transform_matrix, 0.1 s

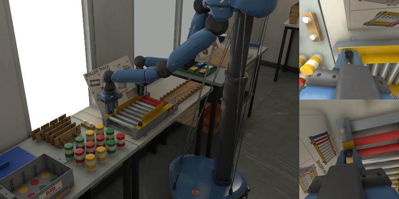R 462 -120 84, 0 0 -100, -79 61 0, 23. L 638 114 84, 1 0 -100, -78 -63 0, 25. Base. Camera 454 1848 1081, -3 -88 -47, -100 2 2
right matrix: -0.612 -0.791 -0.002 0.462 -0.791 0.612 0.002 -0.120 0.000 0.003 -1.000 0.084; gripper: 0.023
left matrix: 0.630 -0.776 0.006 0.638 -0.776 -0.631 -0.005 0.114 0.008 -0.002 -1.000 0.084; gripper: 0.025
base: 0.000 0.000 0.000

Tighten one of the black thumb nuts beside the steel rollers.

right matrix: -0.852 -0.524 -0.003 0.461 -0.523 0.852 -0.006 -0.122 0.005 -0.003 -1.000 0.082; gripper: 0.038
left matrix: 0.188 -0.982 0.005 0.636 -0.982 -0.188 0.002 0.115 -0.001 -0.005 -1.000 0.083; gripper: 0.013
